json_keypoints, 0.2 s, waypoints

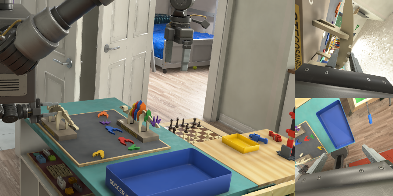R 566 -263 1263, 0 0 -100, 0 -100 0, 110. L 309 402 880, 100 2 3, -4 19 98, 34. Camera -66 -1503 1577, 38 87 -30, 92 -37 9
{"right": {"points": [566.0, -263.2, 1383.3, 565.9, -198.2, 1263.3, 565.9, -328.2, 1263.3]}, "left": {"points": [189.4, 399.4, 876.2, 308.3, 407.0, 906.8, 310.3, 396.4, 853.6]}}

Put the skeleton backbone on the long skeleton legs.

{"right": {"points": [566.4, -263.1, 1383.3, 566.3, -198.0, 1263.3, 566.3, -328.0, 1263.3]}, "left": {"points": [189.5, 399.6, 873.3, 308.7, 405.9, 898.1, 310.1, 397.6, 856.1]}}
